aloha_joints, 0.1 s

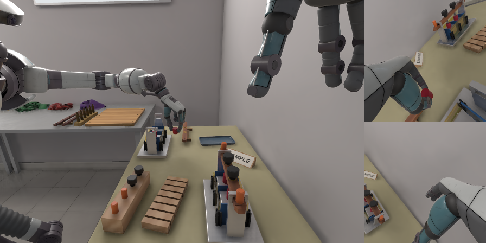R joints 23 110 19 91 105 -64 8, 679 -612 430, 0 0 -100, 100 0 0, 119, tips 21 -14 152, 30 130 154, 6 130 155. L joints 108 46 -81 107 73 -56 15, 744 66 117, 1 0 -100, -67 74 -1, 8, tips 22 -36 153, 24 -75 155, 9 -54 80. Torso joints 406. Base. Camera 446 -784 461, 35 88 -32, 93 -37 -2
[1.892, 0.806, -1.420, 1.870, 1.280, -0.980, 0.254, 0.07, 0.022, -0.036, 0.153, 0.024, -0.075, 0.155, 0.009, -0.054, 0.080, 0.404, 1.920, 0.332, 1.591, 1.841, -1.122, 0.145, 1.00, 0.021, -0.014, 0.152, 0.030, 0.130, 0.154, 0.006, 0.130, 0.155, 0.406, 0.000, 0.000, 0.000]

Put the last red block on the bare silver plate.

[1.890, 0.914, -1.390, 1.924, 1.416, -0.976, 0.083, 0.00, 0.022, -0.048, 0.149, 0.026, -0.063, 0.151, 0.009, -0.055, 0.079, 0.404, 1.921, 0.332, 1.591, 1.841, -1.123, 0.145, 1.00, 0.021, -0.014, 0.152, 0.030, 0.130, 0.154, 0.006, 0.130, 0.155, 0.405, 0.000, 0.000, 0.000]
